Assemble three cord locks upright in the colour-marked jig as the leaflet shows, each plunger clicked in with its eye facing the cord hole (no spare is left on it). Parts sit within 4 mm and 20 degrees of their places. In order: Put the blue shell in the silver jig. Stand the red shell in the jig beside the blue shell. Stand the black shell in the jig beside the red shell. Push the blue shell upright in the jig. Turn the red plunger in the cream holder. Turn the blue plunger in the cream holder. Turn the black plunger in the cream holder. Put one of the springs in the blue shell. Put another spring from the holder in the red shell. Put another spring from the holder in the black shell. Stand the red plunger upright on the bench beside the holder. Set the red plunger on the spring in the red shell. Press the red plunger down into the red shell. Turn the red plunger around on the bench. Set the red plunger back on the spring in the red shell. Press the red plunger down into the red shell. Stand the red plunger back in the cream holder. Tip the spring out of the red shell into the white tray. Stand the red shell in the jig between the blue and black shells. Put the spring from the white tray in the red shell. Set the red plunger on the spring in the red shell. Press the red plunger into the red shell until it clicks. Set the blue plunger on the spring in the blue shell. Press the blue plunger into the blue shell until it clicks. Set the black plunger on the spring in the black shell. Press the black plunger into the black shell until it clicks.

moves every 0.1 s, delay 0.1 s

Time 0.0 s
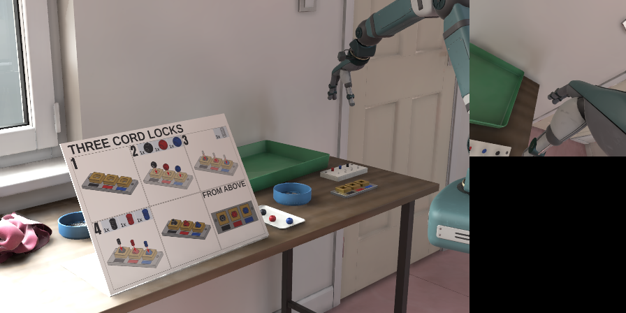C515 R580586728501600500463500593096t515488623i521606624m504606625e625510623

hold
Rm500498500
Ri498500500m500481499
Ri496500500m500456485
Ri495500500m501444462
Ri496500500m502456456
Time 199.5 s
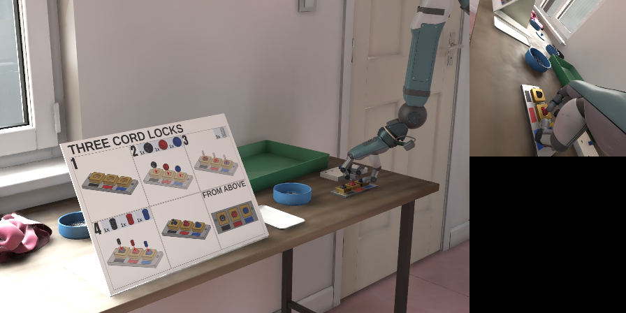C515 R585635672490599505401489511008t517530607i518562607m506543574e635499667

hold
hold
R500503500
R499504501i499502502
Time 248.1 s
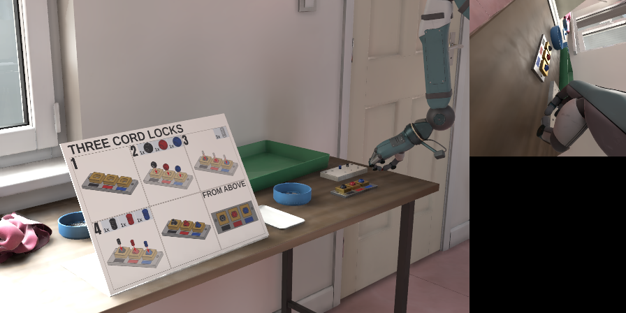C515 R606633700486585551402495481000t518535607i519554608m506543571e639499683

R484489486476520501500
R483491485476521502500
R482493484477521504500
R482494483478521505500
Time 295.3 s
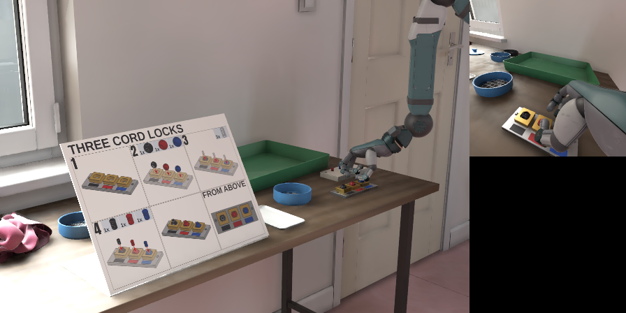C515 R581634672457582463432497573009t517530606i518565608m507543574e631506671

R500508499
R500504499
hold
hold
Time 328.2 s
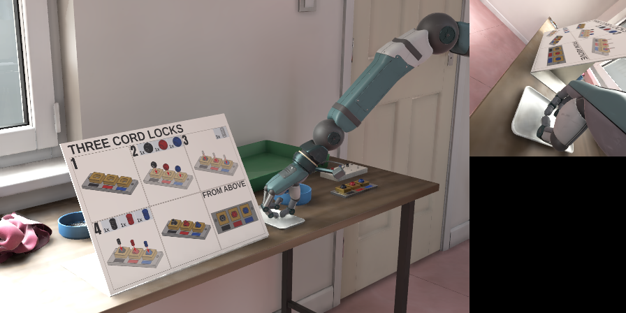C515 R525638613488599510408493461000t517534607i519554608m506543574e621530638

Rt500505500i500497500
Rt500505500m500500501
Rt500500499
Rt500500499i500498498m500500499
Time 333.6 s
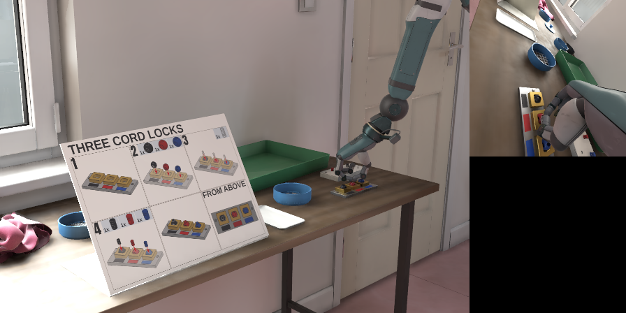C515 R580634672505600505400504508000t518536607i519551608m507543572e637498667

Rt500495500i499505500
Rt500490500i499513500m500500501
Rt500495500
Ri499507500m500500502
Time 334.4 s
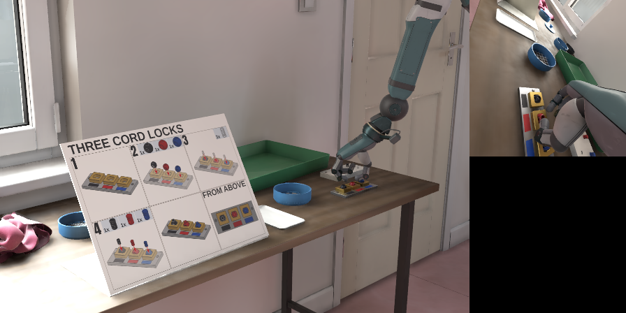C515 R580634672505600505400504508008t518530607i518563608m507543574e637498667

R500493500
R499490504
R498485511501501501500
R495481525503502502500
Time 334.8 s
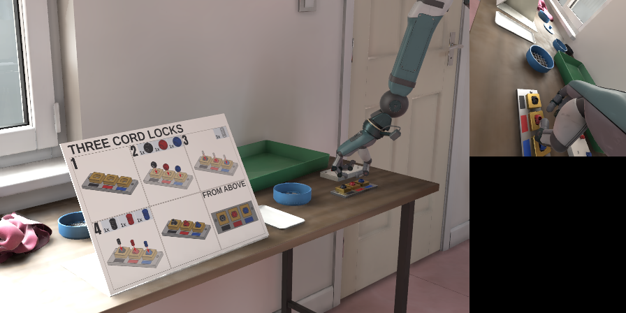C515 R580630674505600505400504508008t518530607i518563608m507543574e640494667

R491479542504503502500
R488485553505504502500
R488499556506504503500
R490511550506503503500
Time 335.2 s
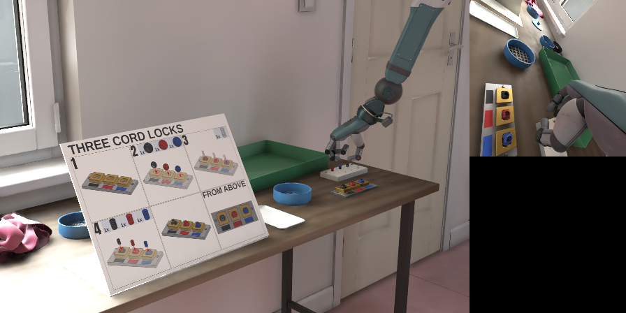C515 R575624691502599511401500513008t518530607i518563608m507543574e642494675

R492519540505502502500
R495519528503502501500
R498515516502501501500
R500510508
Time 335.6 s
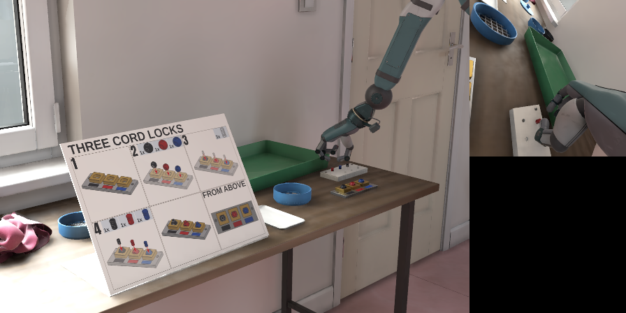C515 R572630705500599516401497516008t518530607i518563608m507543574e639500681

hold
hold
hold
R499503499
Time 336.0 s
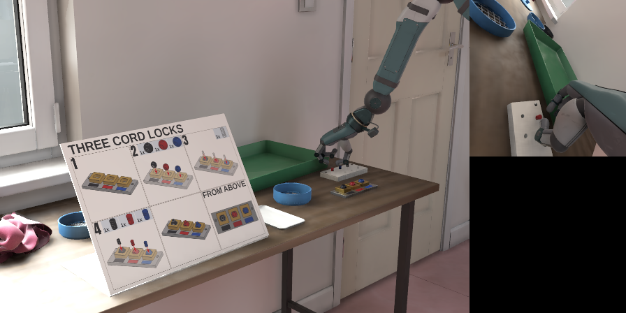C515 R572632707499598518401496517008t518530607i518563608m507543574e637502683

R498507498500499500500
R498507498
R499505499
R500503499
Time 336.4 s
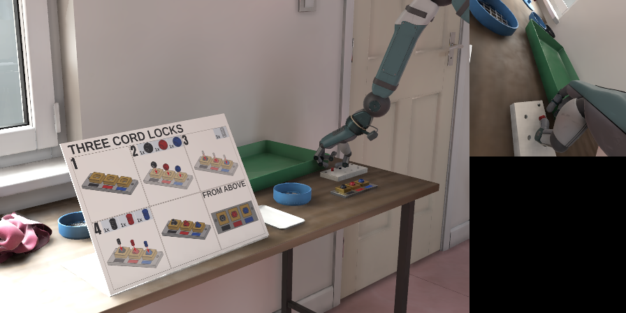C515 R571635707499598518401497516008t518530607i518563608m507543574e636504683

hold
R500500500
hold
Rt500505500i501494500
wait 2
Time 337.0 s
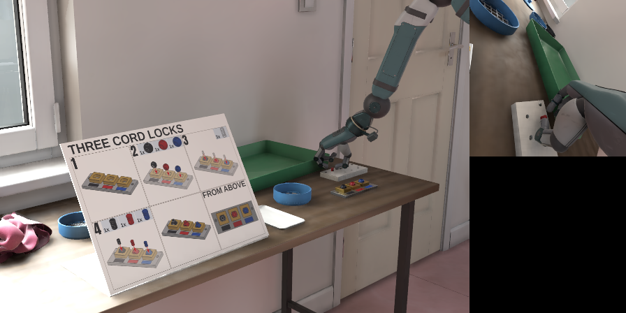C515 R571635707499598518401496516005t518532607i518561608m507543574e636504683

Ri501494500
Rt500501500i501494500
Rt500502499
Rt500499499i500499499
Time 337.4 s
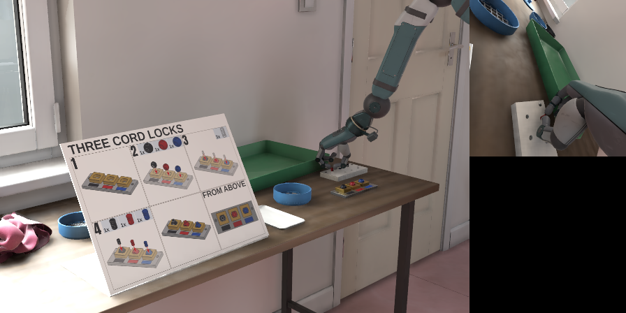C515 R571635707499598518401496516000t518535607i519555609m507543574e636504683

Ri500499499m500500499
Rt500500499m500500498
Rt500501499i500498499
Rm500500498
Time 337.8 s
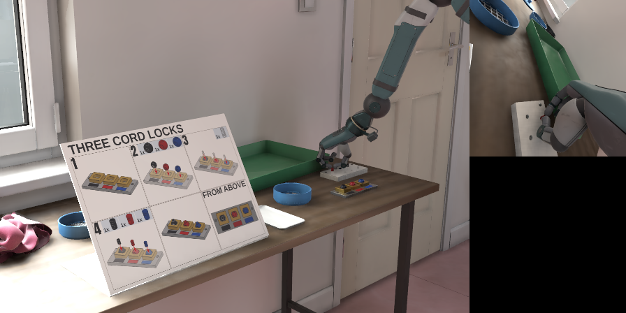C515 R571635707499598518401496516000t518534606i519553608m507543572e636504683

hold
Rt500501500
Rm500500499
hold
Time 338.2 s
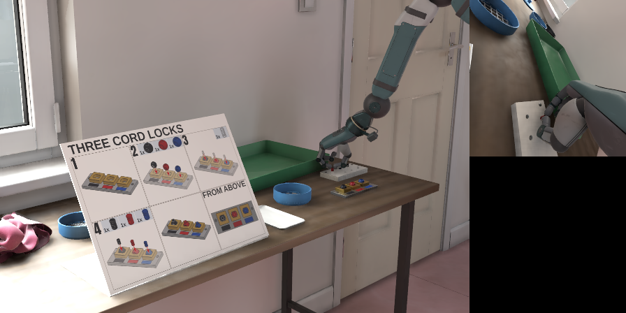C515 R571635707499598518401496516000t518535606i519553608m507543571e636504683

hold
R500499500
R500498500
R500497500
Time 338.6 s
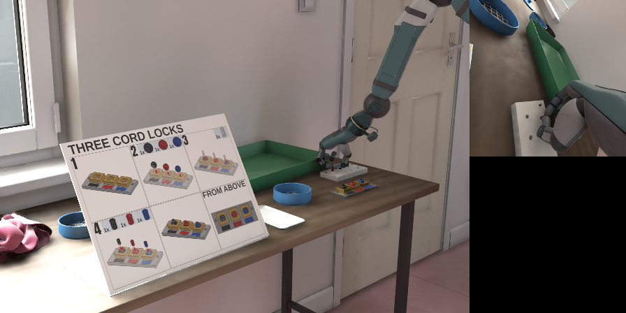C515 R571635707499598518401496516000t518534606i519553608m507543570e636504683

R500495499
R501489495499500499500
R503482488498499498500
R507478471495499496500
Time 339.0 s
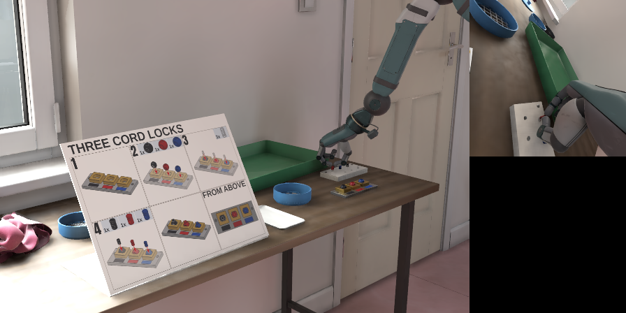C515 R572633706500599517401497516000t518534607i519553608m507543570e637502682

R511479455493498493500
R512488448493497492500
R511499448493497492500
R509508456494497493500
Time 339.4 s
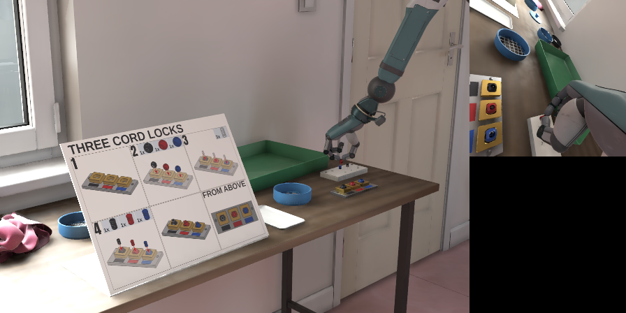C515 R576625690507599509401506513000t518534607i519553608m507543570e642493674

R507512465496498494500
R505511475497498496500
R503507483
R501503491499500499500
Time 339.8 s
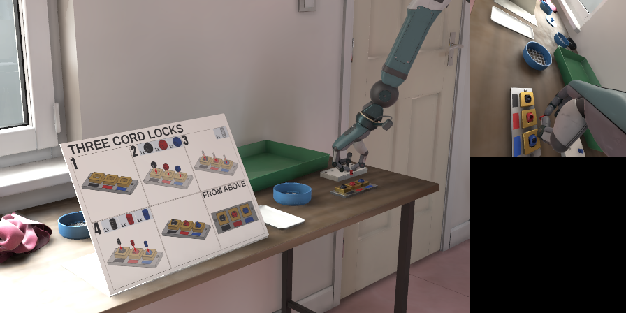C515 R580629675515599504402515508000t518534607i519553608m507543570e640494667

hold
hold
R500500500
R500501500
R500505500499502498500
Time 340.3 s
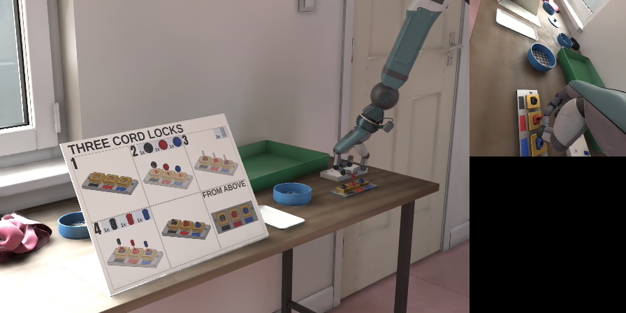C515 R580630672516599503402516508000t518534607i519553608m507543570e640494667

R500508500498504497500
R500507500498503497500
R500505500
hold
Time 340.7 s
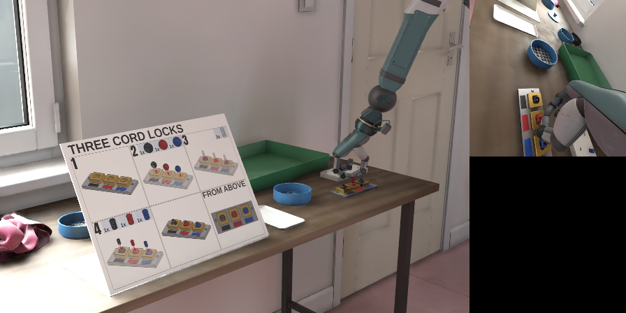C515 R580632672520598500403520511000t518534607i519553608m507543570e638496667

R500502501
R499501501
R499501501
R499501500500500501500
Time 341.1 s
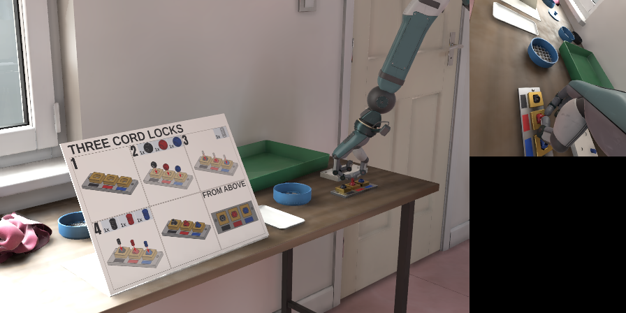C515 R580633672520598500403520511000t518534607i519553608m507543570e637497667

R500501500500500502500
R501501500501499504500
R502500500502498506500
R502500499503497507500
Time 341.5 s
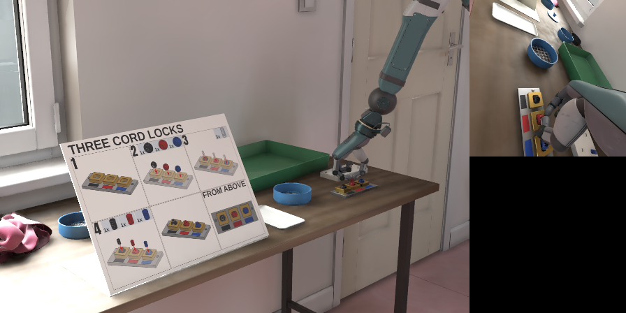C515 R580633672517599500402517511000t518534607i519553608m507543570e637497667

R501500499503497507500
R501500499503497507500
R501500499502498506500
R501500500501499503500
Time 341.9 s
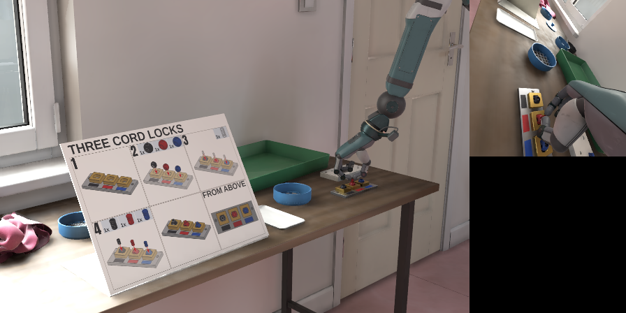C515 R580633672505600505400505507000t518534607i519553608m507543570e637497667

hold
hold
hold
Ri500499500
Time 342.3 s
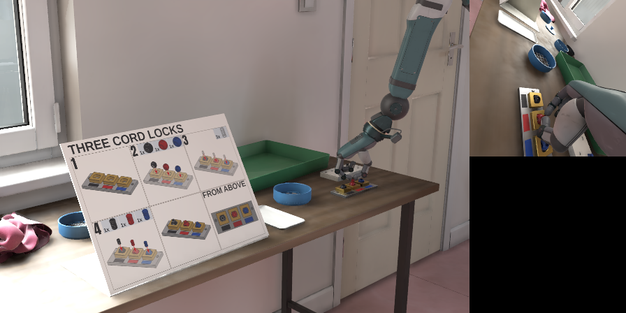C515 R580633672504600506400504506000t518534607i519553608m507543570e637497667

Rt500501500i500499500
Rt500498500i500502500
Rt500496501i500504499
Rt500493500i499510500
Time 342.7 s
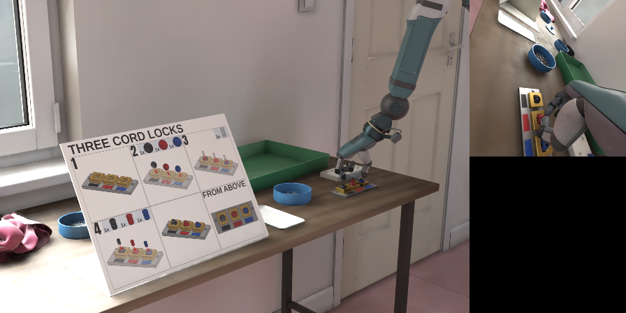C515 R580633672504600506400504506000t518534607i519553608m507543570e637497667

Rt500497500i499509500m500500502
hold
Rm500500503
hold
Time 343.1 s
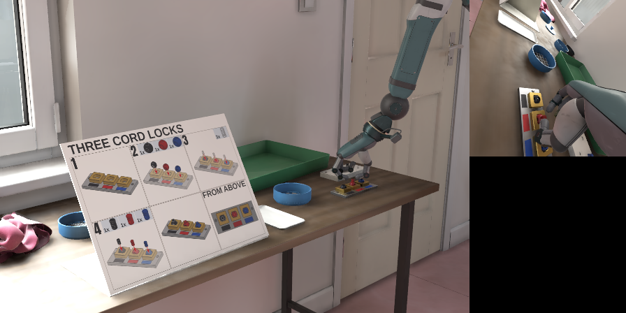C515 R580633672504600506400504506008t518530607i518563608m507543573e637497667

R500499500
hold
R500497500
R501496500500500501500
R504496500500501503500
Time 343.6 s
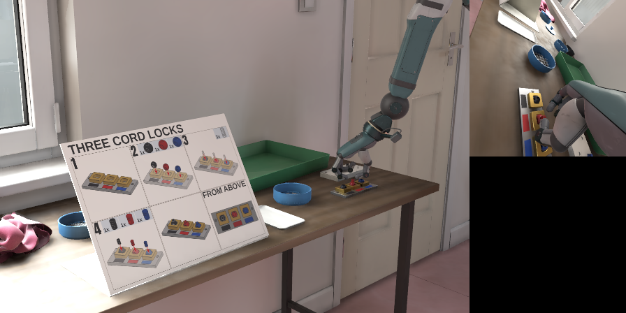C515 R580633672504600506400503506008t518530607i518563608m507543574e638496667

R507497499500502506500m500500501
R510499499499503508500
R510501499499503508500
R508502500499502506500
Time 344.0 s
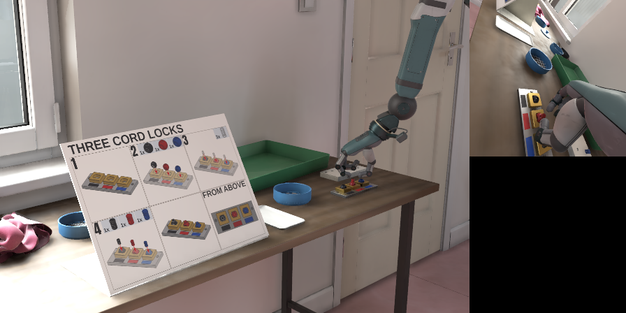C515 R583632672495600505401494510008t518530607i518563608m507543574e638496667

R505501500500501504500
hold
hold
R500503499
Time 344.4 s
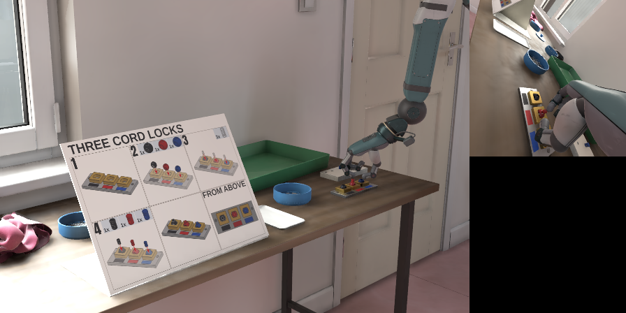C515 R585632672490599505401489511008t518530607i518563608m507543574e638497667

R500505499
R500505499
R500504500
R500503500
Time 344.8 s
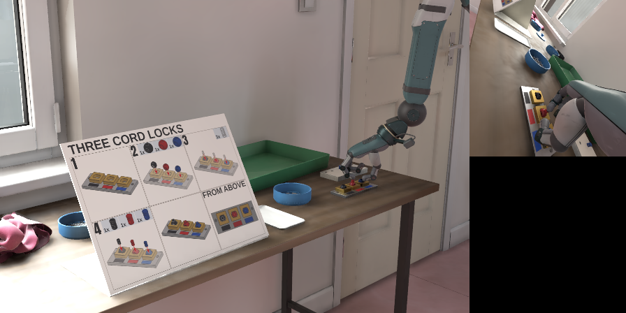C515 R585634672490599505401490511008t518530607i518563608m507543574e636498667

R500503500
R500503500
R500503501
R500504501i499501501
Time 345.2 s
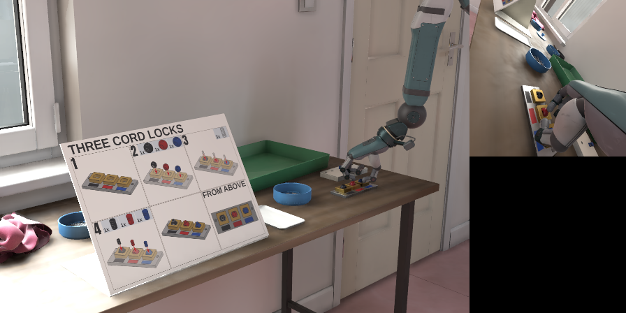C515 R585635672490599505401489511008t518530607i518563607m507543574e636499667

R500504501
R500504501i499502502
R500505501
hold
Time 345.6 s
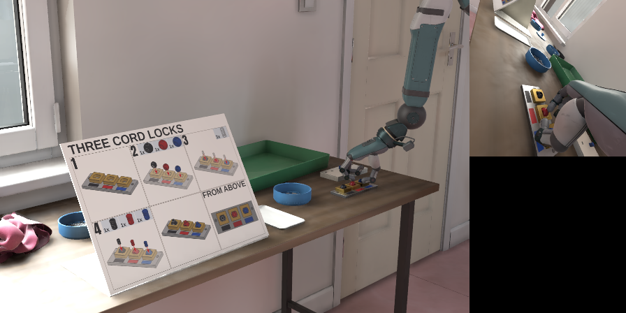C515 R584635672490599505401489511008t518530607i518562606m507543574e635499667

R500506501i499503504
hold
Ri499504505
Ri498505505
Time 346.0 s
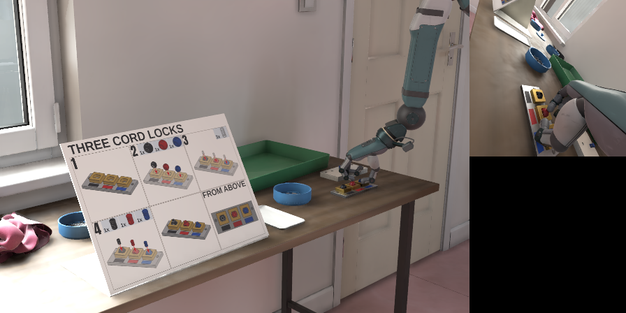C515 R584635672489599505401489511007t518530607i518562605m507543574e635500667

hold
Ri498506506
hold
Ri498507506
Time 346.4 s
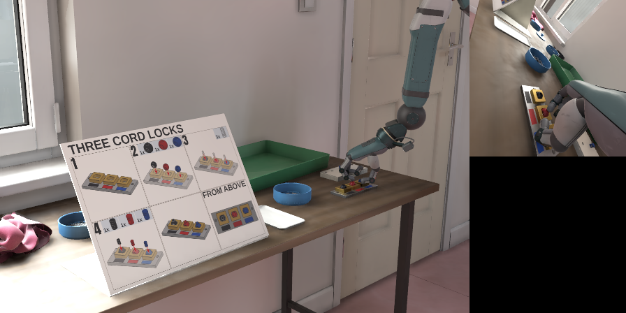C515 R584635672489599505401489511007t518530607i518562606m507543574e635500667

hold
Ri498507507
R501506501i498508507
R502505501
R502504501
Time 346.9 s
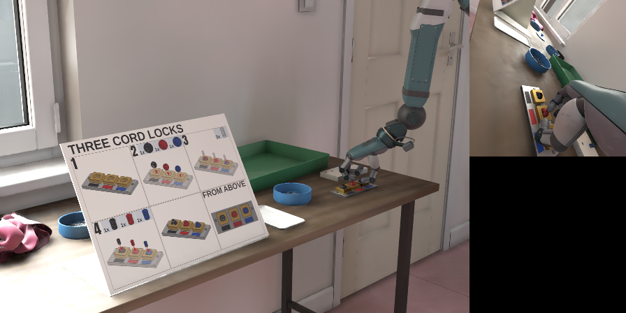C515 R584635672489599505401488511007t518530607i518562607m507543574e635499667

R501503501i498509506
R501502501
R501501501
R501500502
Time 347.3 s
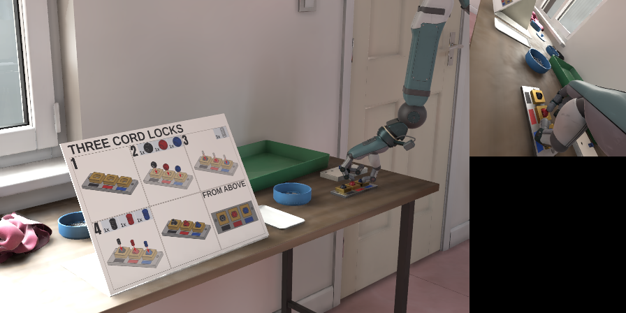C515 R585634671489599505401489511009t518530607i517565610m507543574e636498667

R499495505500501499500i498506503
R499488511501502499500i499502501
R496479525502503498500i501496497
R495475539504504497500i501494496
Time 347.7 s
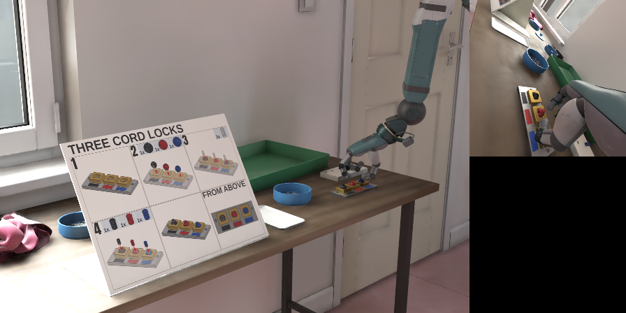C515 R584631675491599506401490512012t518530607i516570613m507543574e640494669

R493481551505505497500i501494496
R492491558505505497500
R492502556505505496500
R494511549504504497500
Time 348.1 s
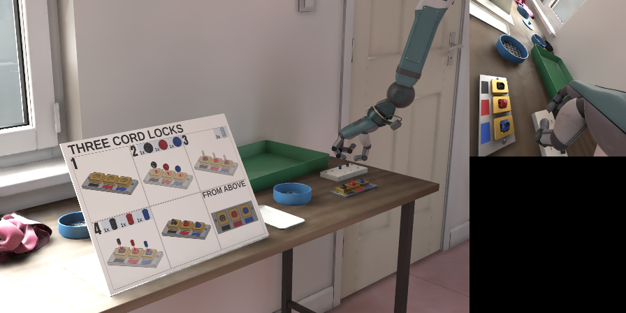C515 R581624696496599513402493519009t518530607i517564608m507543574e644493678

R496516539504502497500
R497516530503501498500
R498513520502501499500
R499510511
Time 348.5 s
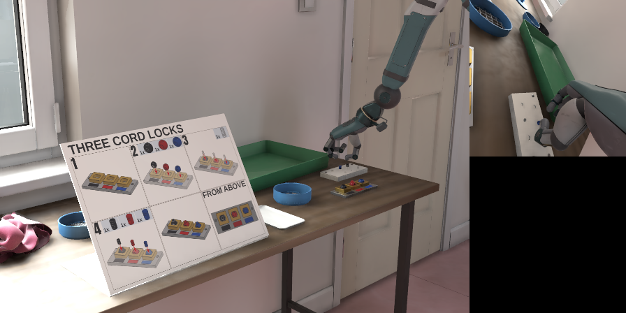C515 R579630710500599517402496521009t518530607i518564608m507543574e641498684

R500506505
hold
R500500501500500500500
hold
hold
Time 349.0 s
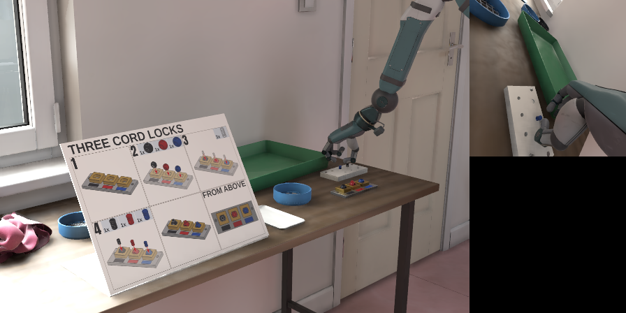C515 R579632713500598518403496522009t518530607i518564608m507543574e640501686

R500503499
R499507498
R499508499
R499506500
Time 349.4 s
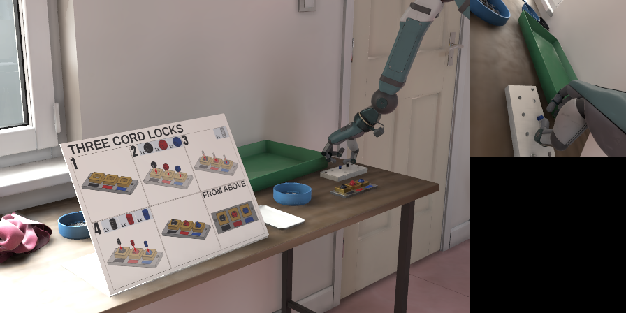C515 R578634713500598518402496522009t518530607i518564608m507543574e639502686

hold
R500501499
hold
hold
Rt500502500i501495500
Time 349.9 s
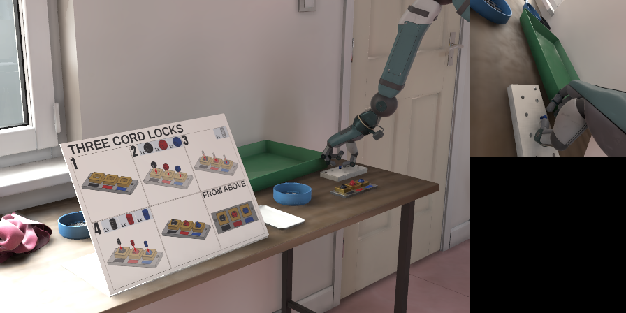C515 R578635713500598518402496522009t518530607i518564608m507543574e638503686

Ri501494500
Rt500503500
Rt500503500i501494500
Rt500503500i500494500
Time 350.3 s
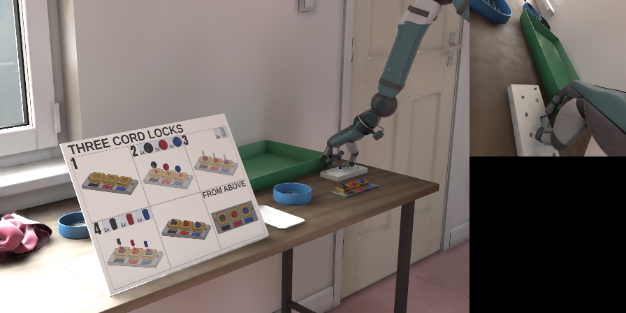C515 R578635713500598518402496522003t518532607i518558608m507543574e638503686

Rt500503500
Rt500503499i500495499
Rt500499499i500498499
Rt500499499m500500498
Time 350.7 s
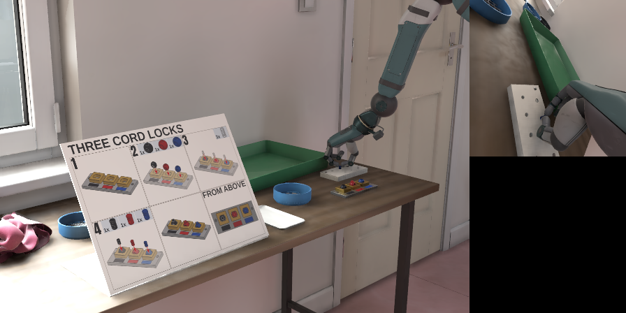C515 R578635713500598518402496522000t517535607i519553609m507543574e638503686

hold
Rt500502499i500498499m500500497
hold
hold
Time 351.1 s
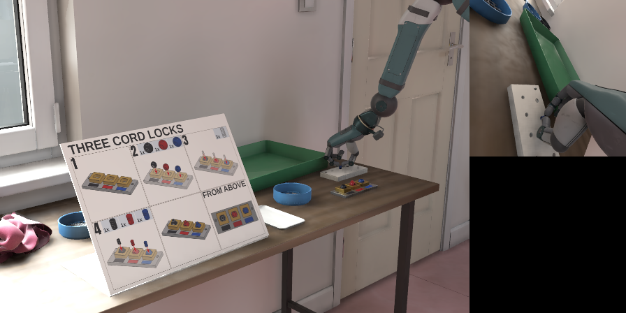C515 R578635713500598518402496522000t517534606i519553608m507543572e638503686

Rm500500499
hold
hold
R500499501
R500498501
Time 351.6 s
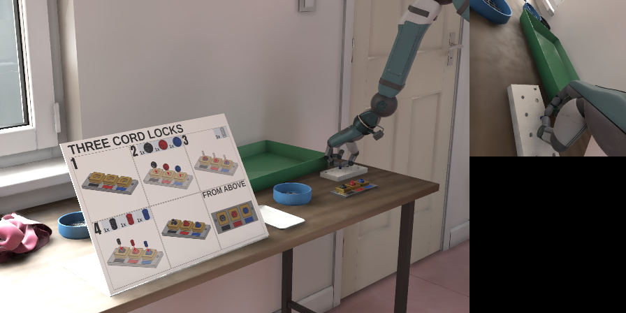C515 R578635713500598518402496522000t517534606i519553608m507543571e638503686

R500497500
R500495499
R501489495500499499500
R503482488499499498500
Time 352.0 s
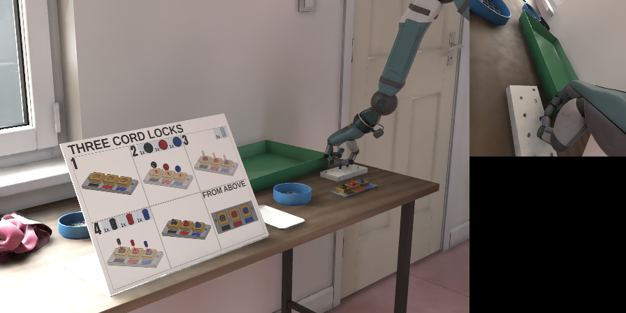C515 R578633712501598517402497521000t517534606i519553608m507543571e640501685

R508478471496498497500
R512478455494496495500
R513488448494495494500
R512499449495495494500
